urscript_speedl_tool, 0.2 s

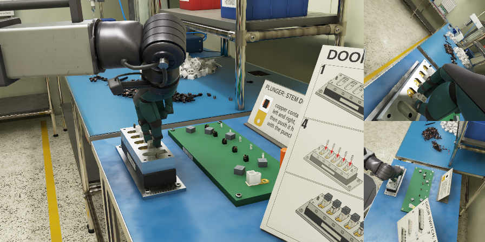R -65 291 720, 11 99 4, -38 0 92, 11, tips 16 34 122, 24 61 123, 7 60 123, -8 29 66, -17 31 58. Base. Camera 368, -1 34 94, 100 4 0

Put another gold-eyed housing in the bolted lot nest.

speedl(in_tool([-0.001, 0.001, 0.003, 0.00, 0.00, 0.00]), a=5)
rq_move(219)
set_thumb([0.000, 0.000, 0.000])
set_index([-0.003, 0.012, 0.001])
set_middle([0.000, 0.005, 0.002])
set_ring([-0.003, -0.002, 0.008])
set_little([0.000, 0.000, 0.009])
set_base([0.000, 0.000, 0.00])
